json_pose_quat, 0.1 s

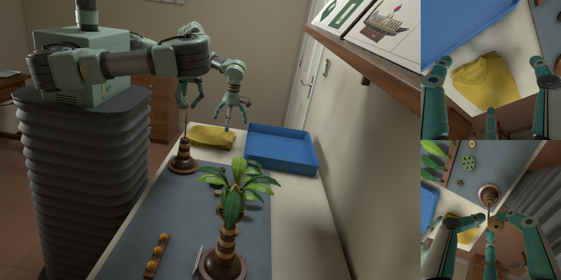R 339 100 289, 0 -1 -100, -100 -2 0, 29, tips 0 -20 145, 21 10 146, -22 11 146. L 480 364 139, 0 0 -100, 0 -100 0, 142, tips 0 82 147, 71 -41 147, -71 -41 147. Base. Camera 571 -909 648, -12 89 -43, 98 18 10
{"right": {"position": [0.339, 0.100, 0.289], "rotation": [0.005, 0.713, -0.702, 0.004], "gripper": 0.029, "thumb": [0.000, -0.020, 0.145], "index": [0.021, 0.010, 0.146], "middle": [-0.022, 0.011, 0.146]}, "left": {"position": [0.480, 0.364, 0.139], "rotation": [0.002, -1.000, -0.001, -0.001], "gripper": 0.142, "thumb": [0.000, 0.082, 0.147], "index": [0.071, -0.041, 0.147], "middle": [-0.071, -0.041, 0.147]}, "base": [0.000, 0.000, 0.000]}

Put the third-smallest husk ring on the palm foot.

{"right": {"position": [0.337, 0.125, 0.285], "rotation": [0.002, 0.711, -0.703, 0.003], "gripper": 0.014, "index": [0.017, 0.009, 0.145], "middle": [-0.017, 0.010, 0.145]}, "left": {"position": [0.480, 0.363, 0.139]}}
